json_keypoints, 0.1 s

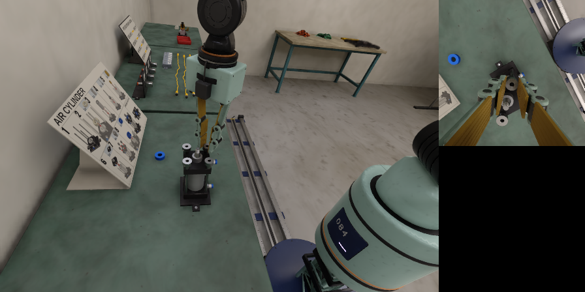R 577 -222 1037, 0 0 -100, -78 62 0, 25. Camera 660 254 1433, -19 -74 -64, -98 14 12
{"arm": {"points": [576.7, -221.9, 1156.6, 594.5, -236.0, 1036.7, 559.6, -208.2, 1036.5]}}

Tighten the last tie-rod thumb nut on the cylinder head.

{"arm": {"points": [576.7, -221.8, 1156.7, 586.3, -237.4, 1036.8, 567.6, -206.8, 1036.6]}}
